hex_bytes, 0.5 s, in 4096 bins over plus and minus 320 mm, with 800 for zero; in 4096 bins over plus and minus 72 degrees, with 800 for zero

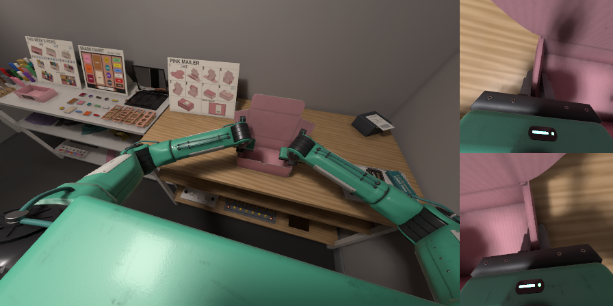R 281 620 446, 14 91 39, 97 -4 -25, 10. L 63 605 509, 11 90 43, 96 2 -27, 18. Base. Camera 638, 0 78 62, 100 0 0

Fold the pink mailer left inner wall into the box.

800800800800800800ED18037FC801800800800EA5800800800
